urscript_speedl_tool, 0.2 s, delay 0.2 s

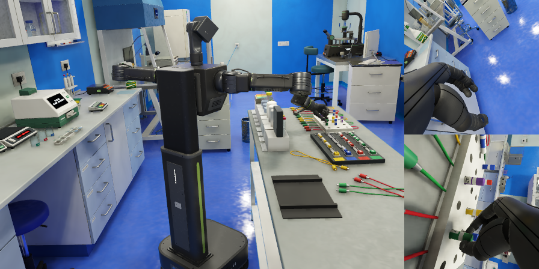R 648 564 1794, 54 68 -49, 67 0 74, 4, tips 13 27 104, 13 51 105, 5 37 62, -9 34 55, -18 33 50. L -286 480 2263, -1 100 0, 10 0 -99, 36, tips 13 -15 105, 20 -64 105, 6 -64 105, -8 -34 55, -18 -33 50. Base. Camera 614, -2 32 95, 100 6 0

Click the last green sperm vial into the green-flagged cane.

speedl(in_tool([-0.048, -0.002, -0.047, 0.00, 0.00, 0.00]), a=5) # right
rq_move(255) # right
set_thumb([0.000, 0.000, 0.000]) # right
set_index([0.000, 0.000, 0.000]) # right
set_middle([0.000, 0.001, -0.011]) # right
set_ring([0.001, 0.000, -0.006]) # right
set_little([0.000, 0.000, -0.008]) # right
speedl(in_tool([0.000, 0.000, 0.000, 0.00, 0.00, 0.00]), a=5) # left
rq_move(141) # left
set_thumb([0.000, 0.000, 0.000]) # left
set_index([0.000, 0.000, 0.000]) # left
set_middle([0.000, 0.000, 0.000]) # left
set_ring([0.000, 0.000, 0.000]) # left
set_little([0.000, 0.000, 0.000]) # left
set_base([0.000, 0.000, 0.00])
